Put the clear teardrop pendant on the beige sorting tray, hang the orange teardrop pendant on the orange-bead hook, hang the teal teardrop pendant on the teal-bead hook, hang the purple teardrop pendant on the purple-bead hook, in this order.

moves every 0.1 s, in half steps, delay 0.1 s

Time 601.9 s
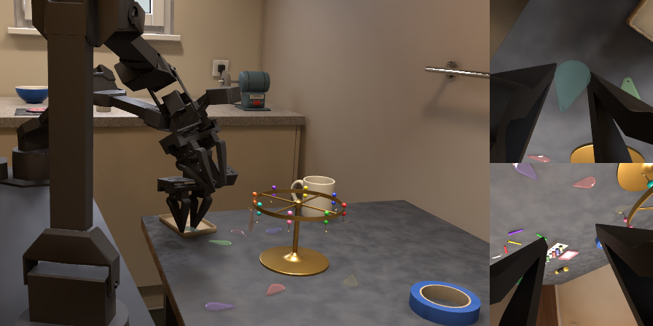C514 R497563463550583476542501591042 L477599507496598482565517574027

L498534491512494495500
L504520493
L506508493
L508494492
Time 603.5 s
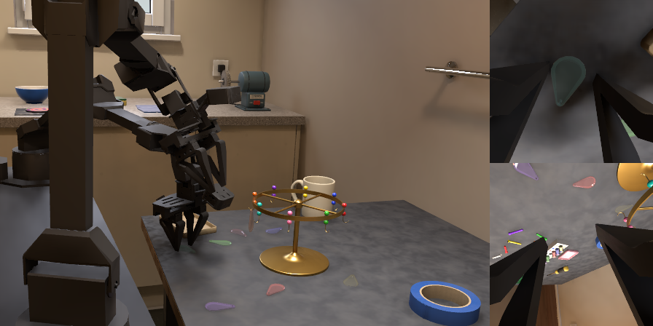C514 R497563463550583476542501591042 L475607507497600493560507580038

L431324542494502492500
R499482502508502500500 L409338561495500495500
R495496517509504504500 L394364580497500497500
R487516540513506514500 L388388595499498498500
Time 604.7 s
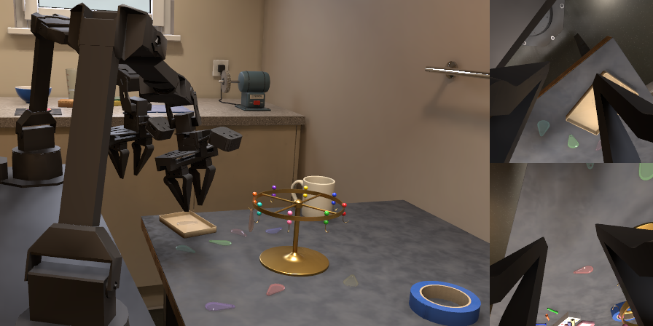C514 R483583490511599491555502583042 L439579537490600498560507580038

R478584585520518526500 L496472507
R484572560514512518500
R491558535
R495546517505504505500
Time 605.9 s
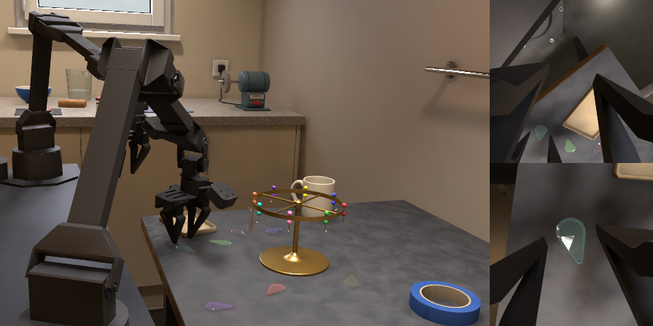C514 R477605505491600501563505577042 L438579539490600498560507580038

R504508501502496501500
R502514499
R502516499
R502514499
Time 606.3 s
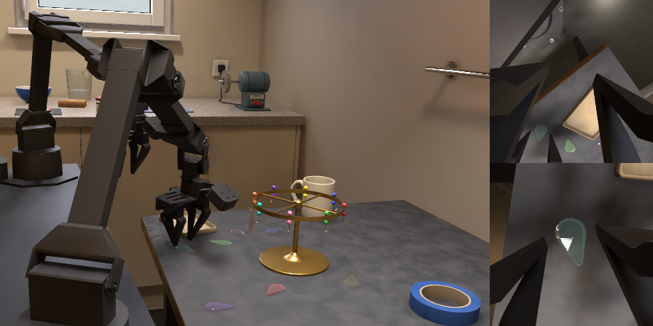C514 R477606505491600501562505578042 L438579539490600498560507580038

R502510501
R502506501
R502504501
hold
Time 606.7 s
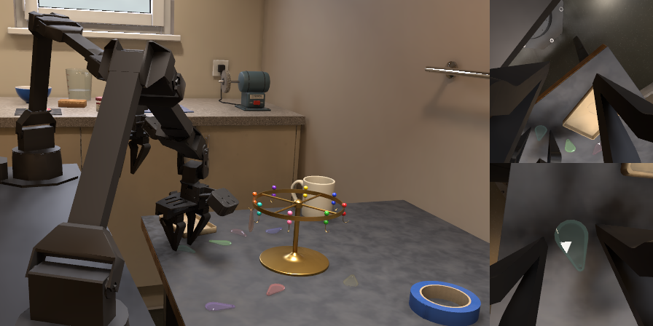C514 R477609504491600501562505578042 L438579539490600498560507580038

hold
hold
R502498501502500501481
hold
hold
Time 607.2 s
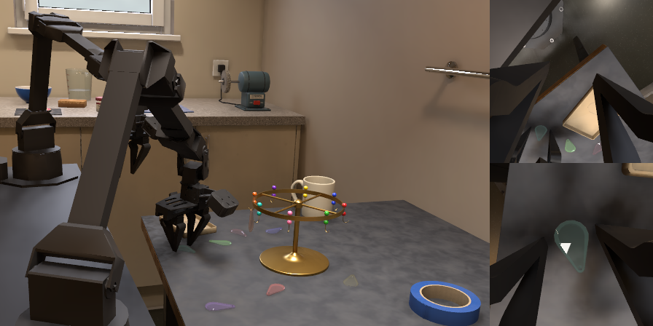C514 R477609504491600501562505578042 L437579539490600498560507580038

hold
hold
R501498498502500501495
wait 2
R502462501505498497509
R507426498508492492500
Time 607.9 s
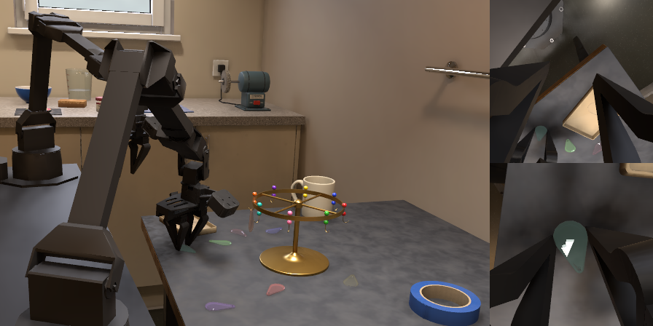C514 R477609505490600502562505578027 L437579539490600498560507580038

R520392478511478480500
R537362462514460469500
R552360443514444456500
R562376429511432449500
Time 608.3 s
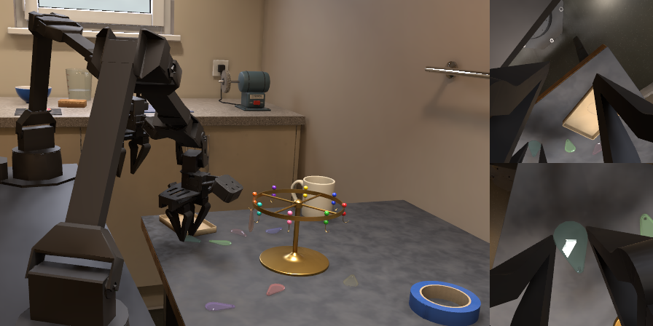C514 R481600500499600502551499586027 L437579539490600498560507580038

R570398423508428444500
R574414424507424444500
R572426430503422443500
R569436435500422444500
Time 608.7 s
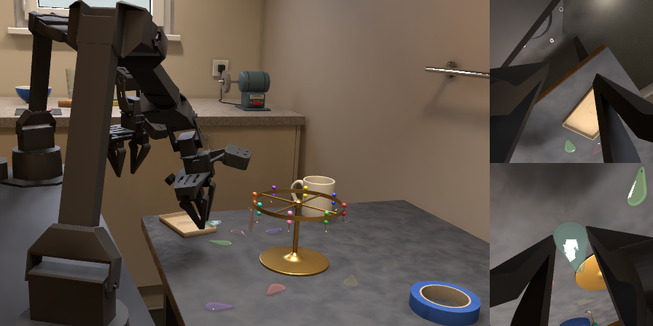C514 R491589487524597507513490599027 L437579539490600498560507580038

R562444446499426448500
R556456459499432456500
R552476474497444466500
R551496489495456474500
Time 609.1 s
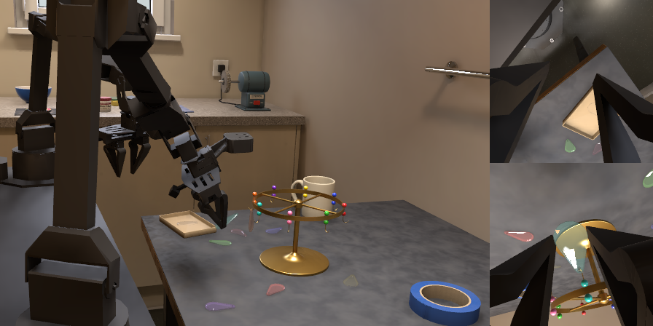C514 R500585479543589517471496596027 L437579539490600498560507580038

R547500502494472482500
R540496513497486489500
R530498512
R521496516
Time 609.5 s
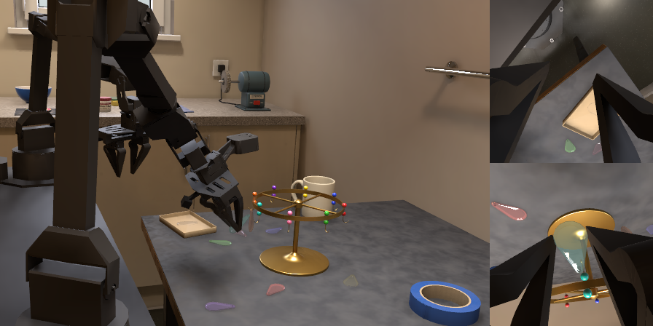C514 R506587478548586520457503590027 L437579539490600498560507580038

hold
R510492511502500499500
R508490510
hold
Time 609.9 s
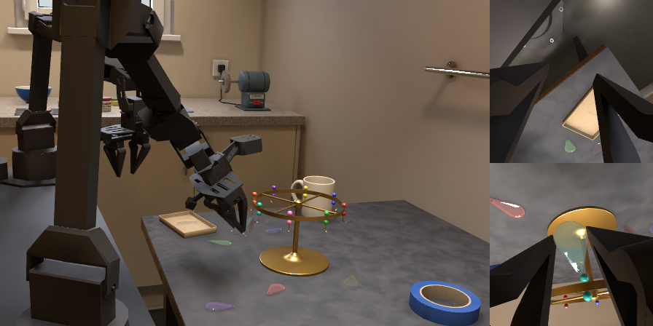C514 R508587479548586519457504590027 L437579539490600498560507580038

hold
R506492510
R508496510502502501500
R510498511500502500500
R510500511
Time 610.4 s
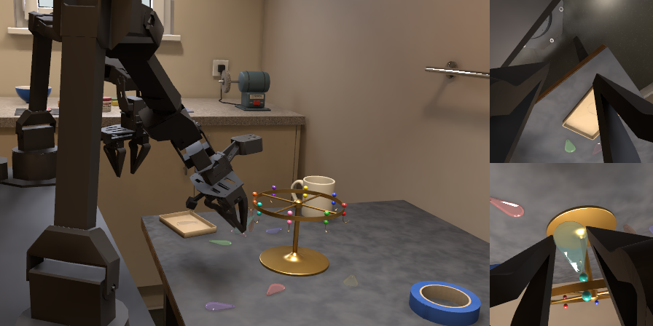C514 R508587479548586519457504590027 L437579539490600498560507580038

R510498509
R510498509501502498500
R510498509
R510498509501502498500
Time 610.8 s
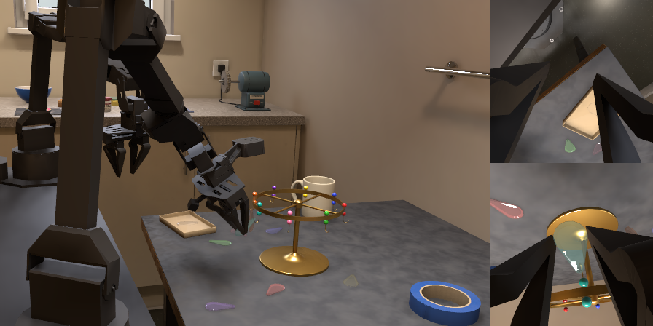C514 R508588479548586518458505590027 L437579539490600498560507580038

hold
hold
hold
hold
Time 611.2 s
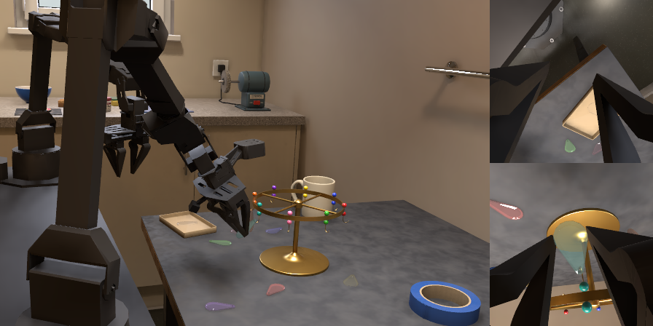C514 R509589480548586517458506591027 L437579539490600498560507580038

R508492510
R509494513504500499500
R511496513
R511498513505500497500
R514500516507502498500
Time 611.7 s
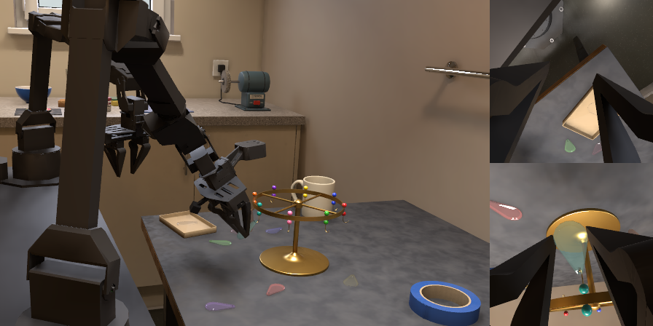C514 R509590480548586517458506591027 L437579539490600498560507580038

R518502519
R522504520507502498500
R524506519507500496500
R526502519507500496500
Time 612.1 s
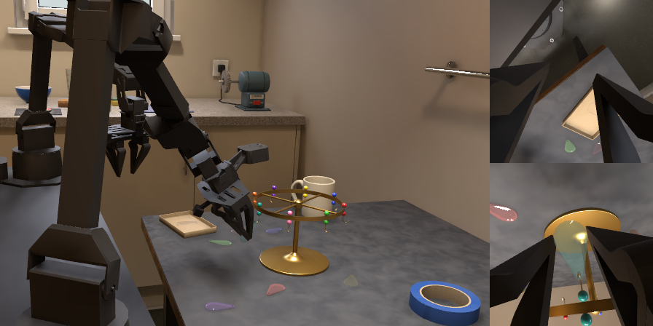C514 R511592481549586518459504591027 L437579539490600498560507580038

R526500519507500496500
R522498518507500498500
R519496515
R513494514
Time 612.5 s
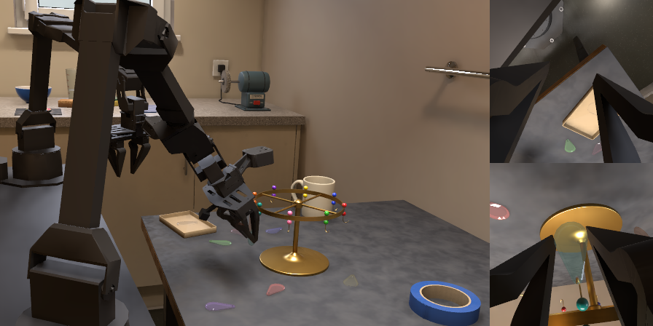C514 R514593483550585519459503591027 L437579539490600498560507580038

hold
R508492510
hold
R506492510504500499515
